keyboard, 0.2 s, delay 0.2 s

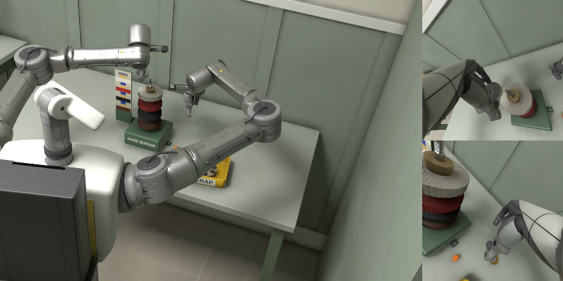R 17 1035 1542, -4 100 0, -3 0 100, 29, tips 15 20 122, 17 82 124, 7 47 80, -11 44 71. L -161 902 1551, 0 100 0, 15 0 -99, 26, tips 15 -20 122, 17 -77 124, 7 -49 68, -11 -47 60. Base. Camera 1929, 6 60 79, 99 -10 0

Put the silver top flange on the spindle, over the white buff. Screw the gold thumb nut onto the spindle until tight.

R> d24 f28 s1 l8 L> d10 f1 s2 x15
